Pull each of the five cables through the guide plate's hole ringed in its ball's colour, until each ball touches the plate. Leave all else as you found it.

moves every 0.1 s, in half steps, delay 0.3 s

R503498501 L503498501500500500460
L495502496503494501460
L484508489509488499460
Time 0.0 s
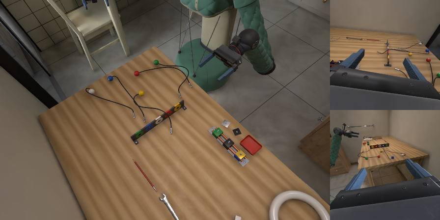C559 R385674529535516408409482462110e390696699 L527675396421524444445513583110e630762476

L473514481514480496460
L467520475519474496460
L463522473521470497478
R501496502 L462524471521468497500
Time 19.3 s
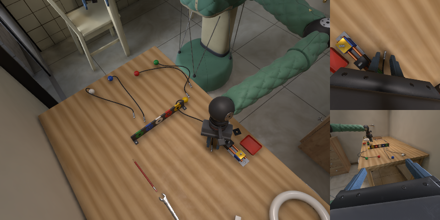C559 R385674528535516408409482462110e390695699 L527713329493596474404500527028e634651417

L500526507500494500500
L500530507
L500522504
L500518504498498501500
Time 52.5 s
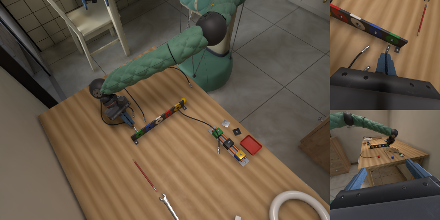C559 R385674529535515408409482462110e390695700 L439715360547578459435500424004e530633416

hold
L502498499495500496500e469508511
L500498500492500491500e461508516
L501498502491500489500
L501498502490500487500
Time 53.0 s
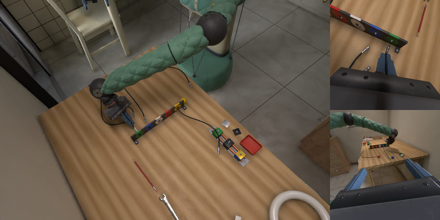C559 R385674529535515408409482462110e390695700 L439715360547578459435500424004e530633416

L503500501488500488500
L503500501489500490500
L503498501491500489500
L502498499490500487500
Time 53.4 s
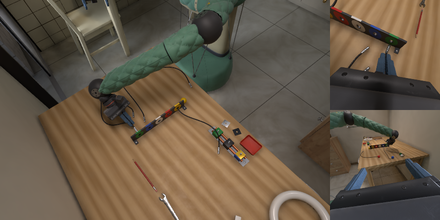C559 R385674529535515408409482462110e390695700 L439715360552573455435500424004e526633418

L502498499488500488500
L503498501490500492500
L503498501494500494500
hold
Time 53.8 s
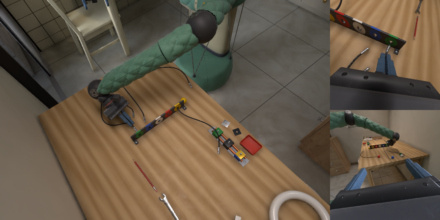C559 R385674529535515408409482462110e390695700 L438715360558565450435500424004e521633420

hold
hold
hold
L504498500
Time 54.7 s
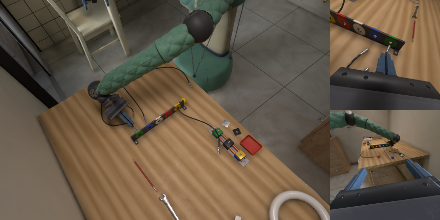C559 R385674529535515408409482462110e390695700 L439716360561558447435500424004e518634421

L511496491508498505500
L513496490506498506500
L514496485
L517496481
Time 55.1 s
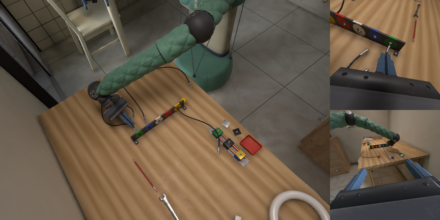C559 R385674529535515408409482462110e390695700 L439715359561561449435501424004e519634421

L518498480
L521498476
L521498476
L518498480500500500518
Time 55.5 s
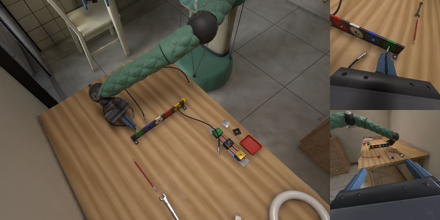C559 R385674529535515408409482462110e390695700 L442715356560563451436501423004e522634419

L512498488
hold
hold
hold
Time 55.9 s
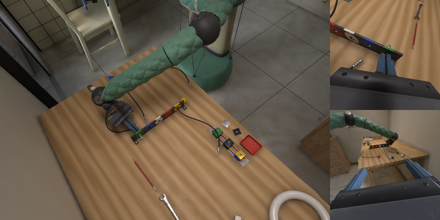C559 R385674529535515408409482462110e390695700 L445715351560563451436501423012e525634418

hold
L503492501500500500514
L498468501
L496446498502502503500
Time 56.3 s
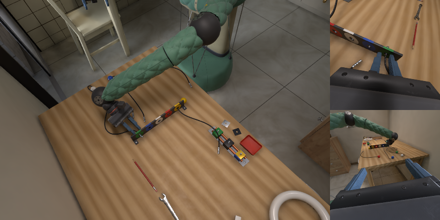C559 R385674529535515408409482462110e390695700 L445715351560563451436501423022e525634418

L499450498508506514500
L508474498515510526500
L513490495518512531500e555494479
L512494493519512533500
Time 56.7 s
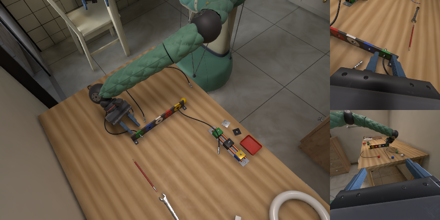C559 R385674528535515408409482462110e390695700 L444709351558565451435501424036e526632418

R502498499 L511496496521512532500
L510498494521514532500
L510496494519514533500
R503496501 L511496496518512531500
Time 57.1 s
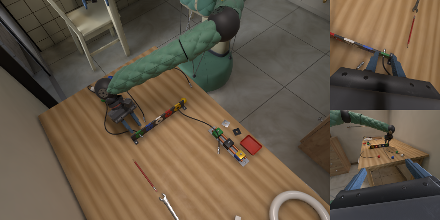C559 R385674529535515408409482462110e390695700 L446707350539581456429496430036e540627414

L511496496520512530500
L510498497521514532500
L509498495519514533500
L509498495519514533500
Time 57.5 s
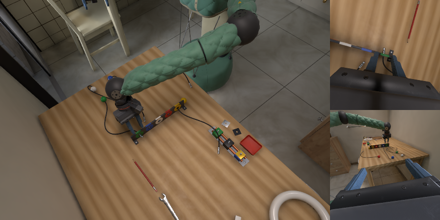C559 R385674529535515408409482462110e390695700 L448706349515593466424489436036e556629409

L510496497521514532500
L510496497521512532500
L510496497518512531500
L510498497518514531500
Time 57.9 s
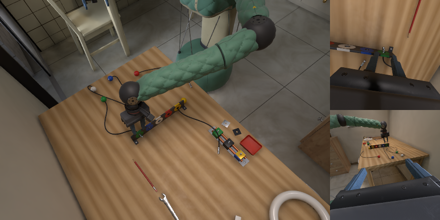C559 R385674529535515408409482462110e390695700 L449706348490597480421480442036e570635407

L508498498519514533500e528536497
L508496498521512532500
L507494496521512532500
L508496498518514531500
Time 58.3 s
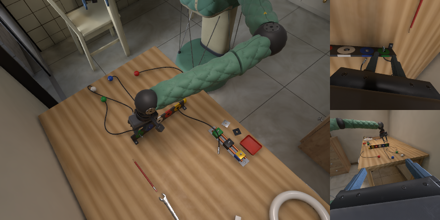C559 R385674529535516408409482462110e390695700 L451706347467594496421470446036e581642405

L508496498518514531500
L506496499519514533500
L504504500520512530500
L503514498519512528500
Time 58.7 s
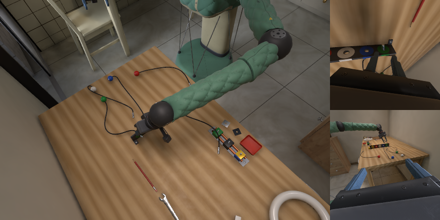C559 R385674528535516408409482462110e390695700 L452706346448584513424461448036e589649405

L500528500514510524500
L500538500509506515500
L498526501504502507500
hold
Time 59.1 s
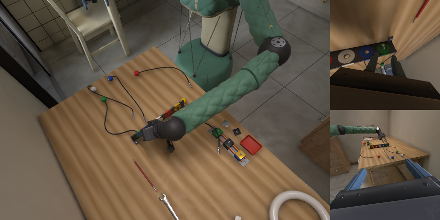C559 R385674528535516408409482462110e390695700 L453708345433569529429452449036e591659406

hold
hold
hold
L501498502
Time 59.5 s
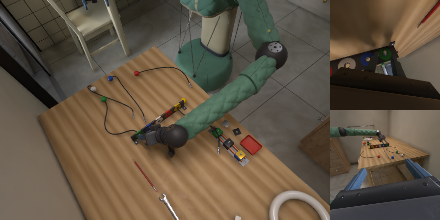C559 R385674528535516408409482462110e390695700 L452713345430564532430450448036e590664406

hold
L499496503
hold
hold
hold
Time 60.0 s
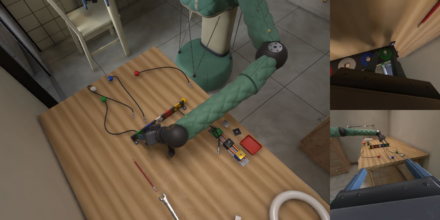C559 R385674528535516408409482462110e390695700 L452713345430565532430450448036e590664406

L500500504501494502494
L500502507501488502500
L500506507500484500500
L496508505500486500500
L493512500500492500500
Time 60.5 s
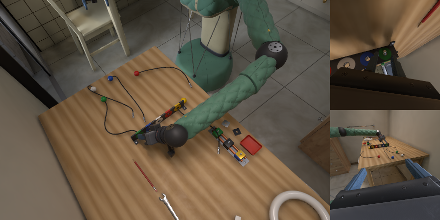C559 R385674528535516408409482462110e390695700 L452713346430564531431450447036e591664406

L492514495
L493510497
hold
hold
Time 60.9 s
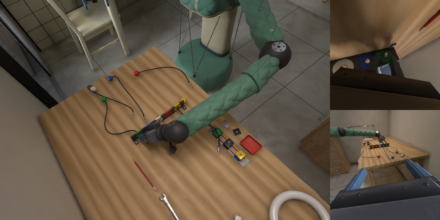C559 R385674529535516408409482462110e390695700 L451715346427564525436450441030e594665406

L502496503498498501470
hold
L501496502500500500500
L500496500
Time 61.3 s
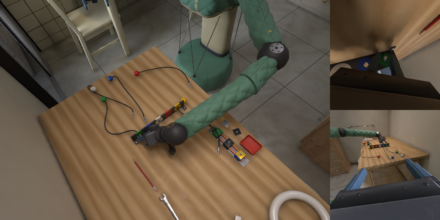C559 R385674528535516408409482462110e390695699 L450717345427564524436450441030e593665406

hold
hold
hold
hold
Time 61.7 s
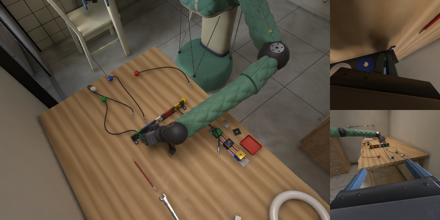C559 R385674528535516408409482462110e390695700 L450717345427564524437450441008e593665406

L504498500
L513496487
L526494473
L535488465
L543480463498496501500
L557470459497494502500
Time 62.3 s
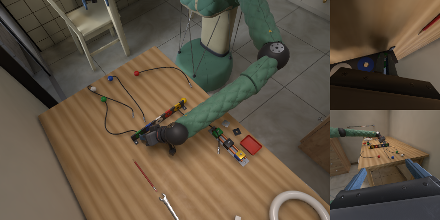C559 R385674528535516408409482462110e390695700 L451717344427564524437450441007e593665406

L573462454495490503500
L579460453494490506500e540486504
L582464454494490506500
L584472453495490503500
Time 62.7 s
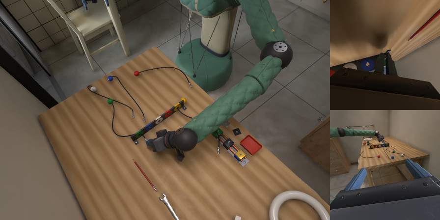C559 R385674528535516408409482462110e390695700 L460714336426564522438449440007e597665406

L585480454495488503500
L586488453495488503500
L587494455494490506500
L589496454494490506500
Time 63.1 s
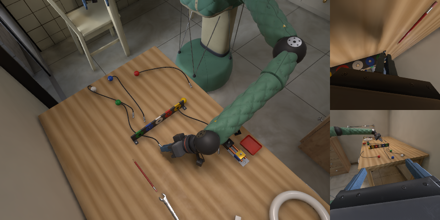C559 R386674528535516408409482462110e390695700 L477708326423562514444445438007e609662408

L588500457495490503500
L588498457495488503500
L587498458494488506500
L581498461496490505500
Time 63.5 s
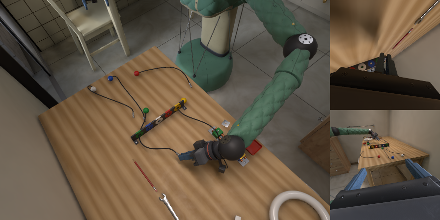C559 R386674528535516408409482462110e390695699 L495707316420560506451441436007e619662411

L572498464495492503500
L554496473
L537494480
L527492486
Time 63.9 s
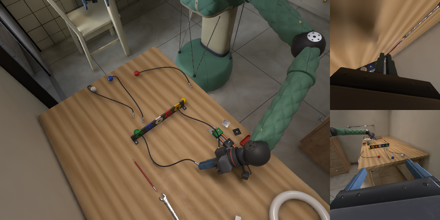C559 R386674528535516408409482462110e390695699 L512707308418558498457437435007e627663414

L522494489500498500500
L508496502505494497500
L490498515513492495500e487490494
L478500522518490492500
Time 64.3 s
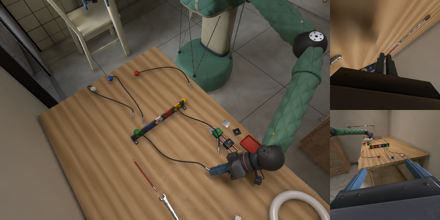C559 R385674528535516408409482462110e390695699 L522707302418557495460436435007e629663415

L475500524520490490500
L475500524520490490500
L477502523520490490500
L475500524518490492500
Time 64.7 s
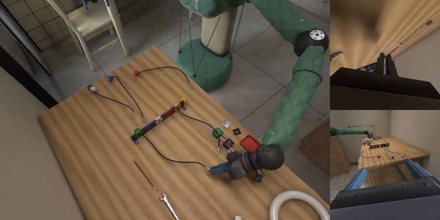C559 R386674528535516408409482462110e390696699 L521708303420560496461443428007e629661414

L474502527518488492500
L474500527520488490500
L476500526520490490500
L473502525520490490500
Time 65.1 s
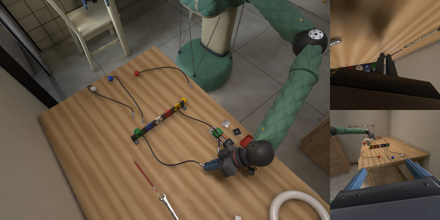C559 R385674528535516408409482462110e390696699 L516709308425566499464457418007e627660414

L477508523518492492500
L481518518515494494500
L491530512507496496500
L497536507503498498500
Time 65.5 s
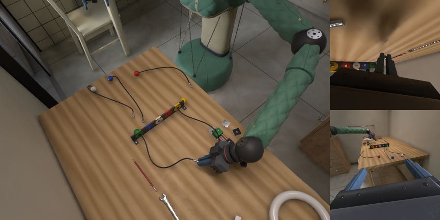C559 R385674528535516408409482462110e390696699 L511710312429570502468470410007e625658413

L500532504
L499520503
hold
hold
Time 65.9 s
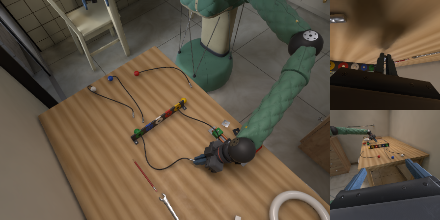C559 R385674528535516408409482462110e390696699 L508717315431573506470479407007e622660412

hold
hold
hold
L500494504
hold
